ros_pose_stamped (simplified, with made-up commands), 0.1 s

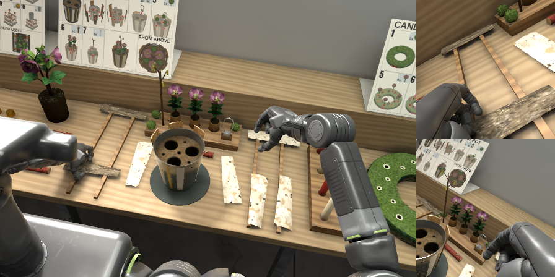R 436 -341 1176, 5 39 -92, 95 28 17, 26, tips 15 18 124, 15 75 126, 6 44 74, -10 40 66, -22 39 60. L 463 185 868, 0 -20 -98, -100 -1 0, 30, tips 16 -16 107, 16 -79 108, 6 -43 74, -10 -40 66, -21 -39 59. Base. Camera -176 -280 1796, 68 8 -73, 17 -98 6
right_pose: {position: {x: 0.4358, y: -0.3412, z: 1.1764}, orientation: {x: -0.576, y: -0.793, z: -0.175, w: 0.096}}
right_gripper: {position: 0.0264}
right_thumb: {thumb_x: 0.0154, thumb_y: 0.0180, thumb_z: 0.1243}
right_index: {index_x: 0.0150, index_y: 0.0753, index_z: 0.1258}
right_middle: {middle_x: 0.0064, middle_y: 0.0436, middle_z: 0.0739}
right_ring: {ring_x: -0.0097, ring_y: 0.0403, ring_z: 0.0656}
right_little: {little_x: -0.0216, little_y: 0.0390, little_z: 0.0596}
left_pose: {position: {x: 0.4635, y: 0.1848, z: 0.8678}, orientation: {x: 0.709, y: -0.698, z: 0.072, w: 0.073}}
left_gripper: {position: 0.0303}
left_thumb: {thumb_x: 0.0162, thumb_y: -0.0157, thumb_z: 0.1074}
left_index: {index_x: 0.0160, index_y: -0.0787, index_z: 0.1080}
left_middle: {middle_x: 0.0062, middle_y: -0.0434, middle_z: 0.0742}
left_ring: {ring_x: -0.0095, ring_y: -0.0401, ring_z: 0.0657}
left_little: {little_x: -0.0210, little_y: -0.0393, little_z: 0.0593}
base: {forward: 0.0000, left: 0.0000, turn_left: 0.000}

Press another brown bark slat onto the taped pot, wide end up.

right_pose: {position: {x: 0.4360, y: -0.3411, z: 1.1764}, orientation: {x: -0.576, y: -0.793, z: -0.175, w: 0.096}}
right_thumb: {thumb_x: 0.0155, thumb_y: 0.0178, thumb_z: 0.1243}
right_middle: {middle_x: 0.0064, middle_y: 0.0436, middle_z: 0.0740}
right_ring: {ring_x: -0.0097, ring_y: 0.0403, ring_z: 0.0654}
right_little: {little_x: -0.0214, little_y: 0.0390, little_z: 0.0597}
left_pose: {position: {x: 0.4634, y: 0.1850, z: 0.8673}, orientation: {x: 0.709, y: -0.698, z: 0.072, w: 0.072}}
left_gripper: {position: 0.0260}
left_thumb: {thumb_x: 0.0162, thumb_y: -0.0207, thumb_z: 0.1064}
left_index: {index_x: 0.0160, index_y: -0.0727, index_z: 0.1080}
left_middle: {middle_x: 0.0062, middle_y: -0.0434, middle_z: 0.0743}
left_ring: {ring_x: -0.0096, ring_y: -0.0400, ring_z: 0.0657}
left_little: {little_x: -0.0217, little_y: -0.0393, little_z: 0.0594}
base: {forward: 0.0000, left: -0.0001, turn_left: 0.000}
